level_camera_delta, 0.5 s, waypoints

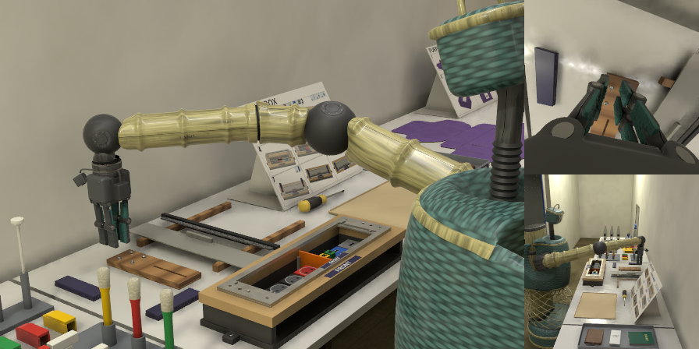R -339 628 1557, 2 100 0, 61 -1 79, 21. Base. Camera 698, -1 30 95, 100 2 0

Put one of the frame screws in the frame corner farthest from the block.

R499501501501499501500 B500500500
